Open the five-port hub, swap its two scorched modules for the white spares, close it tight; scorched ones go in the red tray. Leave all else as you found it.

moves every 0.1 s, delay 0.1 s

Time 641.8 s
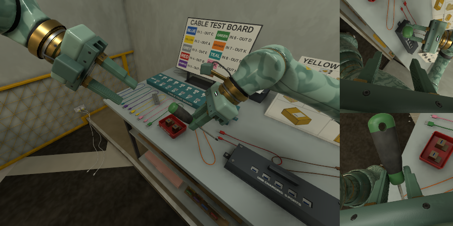C542 R519569318442582503514506599026e612544284 L477538312571570499570429496052e378510271

R558512517494509489500 L500500499
R558512517495510489500
R558513518495510488500
R558512518495510488500
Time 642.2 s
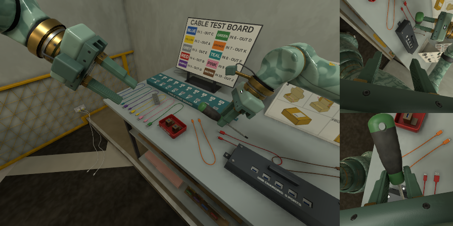C542 R544575326456590502529512595026e619540276 L477538311571571499570429496052e378510271

R558512518496510489500
R558512518497510489500
R558512518497510488500
R558513518497510488500
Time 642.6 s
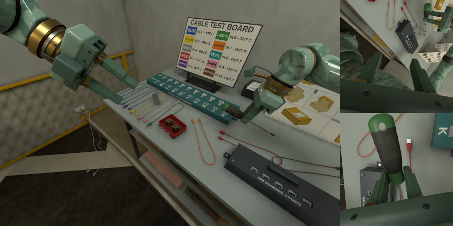C542 R569581334471596501545512588026e623537272 L477538311571571499571429496052e378510271

R558513518498510489500
R557514518498510489500
R556517517499511488500
R554521517500511488500
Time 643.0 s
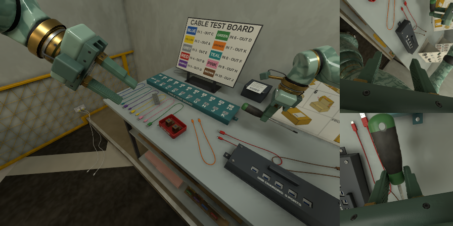C542 R594587342487599500559508580026e622536273 L477538311571571499571429496052e378510271

R541526512500508490500
R518532505
R504536501
R500536500
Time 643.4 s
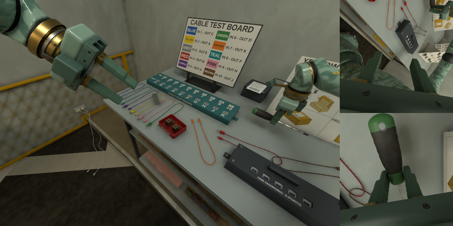C542 R611599347500600500569500572026e620539276 L477538311571571499571429497052e378510271

R500530500
R500519500
R500508499
R499502499
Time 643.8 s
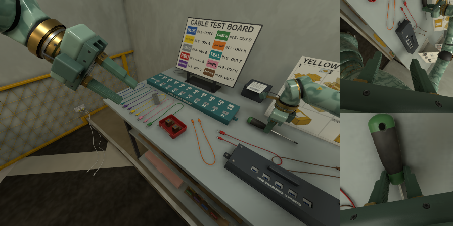C542 R611612348500600500569500572026e619545276 L477538311571571499571429497052e378510271

hold
hold
R500501499499500500520
hold
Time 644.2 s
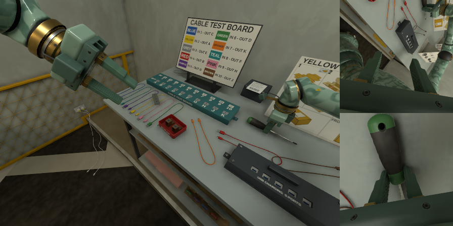C542 R611612348500600500569499572028e619546277 L477538312571571499571429496052e378510271

hold
hold
R499487500
R500467500
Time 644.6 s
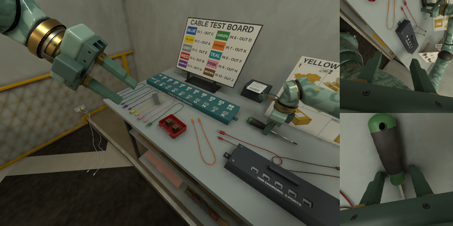C542 R611612348500600500569500572046e618546277 L477538311571571499571429496052e378510271

R500453499
R500449499
R500461500
R500482500
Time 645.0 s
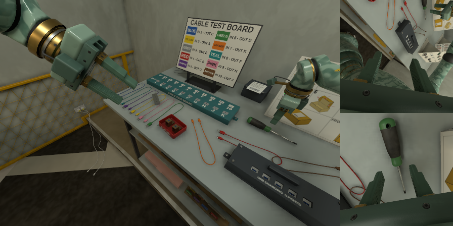C542 R611592348500600500569500573046e620537276 L477538312571571499571429496052e378510271

R500496500500500500500
hold
R500500499
hold
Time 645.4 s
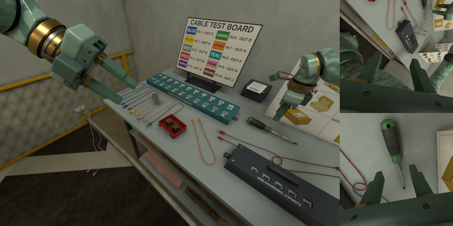C542 R611590348500600500569500573046e620535276 L477538311571571499571429497052e378510271

hold
hold
hold
hold
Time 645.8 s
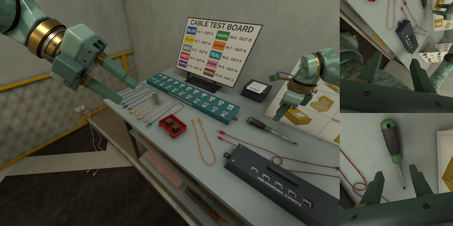C542 R611590348500600500569500573046e620535276 L477538311571571499571429496052e378510271

hold
hold
hold
hold
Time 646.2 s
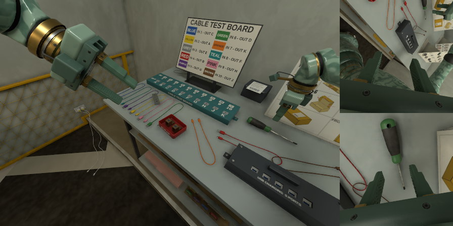C542 R611590348500600500569500573046e620535276 L477538311571571499571429496052e378510271

done
